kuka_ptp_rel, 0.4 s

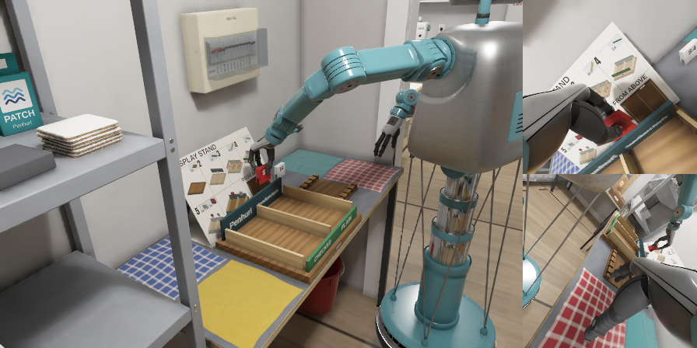R joints 33 17 -63 104 53 -68 -42, 310 46 133, 14 3 -99, -24 97 0, 96, tips 15 -12 123, 21 106 124, 4 106 125. L joints 41 97 -78 96 49 -22 61, 351 608 181, 0 0 -100, -90 -43 0, 15, tips 15 -30 125, 22 -58 126, 4 -61 125. Torso joints 441. Base. Camera -732 1231 742, 79 -45 -42, -51 -86 -4

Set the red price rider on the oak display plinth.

L: PTP_REL {A1 -0.25, A2 1.89, A3 -4.42, A4 -11.12, A5 37.31, A6 9.59, A7 -38.17}
L: GRIP(0.1)
